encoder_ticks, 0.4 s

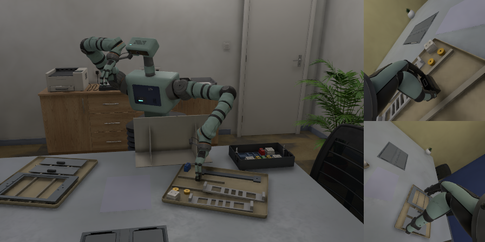R joints 148 47 -94 93 -106 95 -132, 487 4 448, 0 0 -100, 100 0 0, 81, tips 13 -10 103, 18 89 104, 3 90 105. L joints 54 94 -69 95 -122 33 -145, 525 493 56, 0 0 -100, -99 -13 0, 24, tips 13 -13 105, 13 -64 105, 6 -37 58. Torso joints 190. Base. Camera 1738 913 742, -88 -37 -31, -38 92 0
3728,2580,977,3110,838,3126,545,81,13,-10,103,18,89,104,3,90,105,2659,3112,1259,3127,663,2424,394,24,13,-13,105,13,-64,105,6,-37,58,190,0,0,2048

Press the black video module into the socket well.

3728,2579,977,3109,838,3125,545,81,13,-10,103,18,89,104,3,90,105,2692,3233,1290,3247,607,2561,526,9,17,-54,89,18,-26,89,6,-37,54,190,0,0,2048
